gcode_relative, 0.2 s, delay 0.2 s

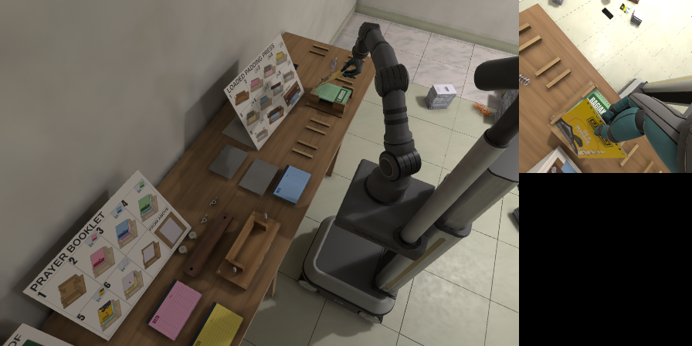R 387 -410 181, 71 0 -71, -71 -3 -71, 0, tips 13 35 104, 18 45 105, 3 43 106. Base. Camera 166 781 1097, 26 -50 -82, -89 -47 0

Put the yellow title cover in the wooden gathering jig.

G91 G1 X2.8 Y0.1 Z-9.4 A-1.8 B0.3 C2.7 S0.0
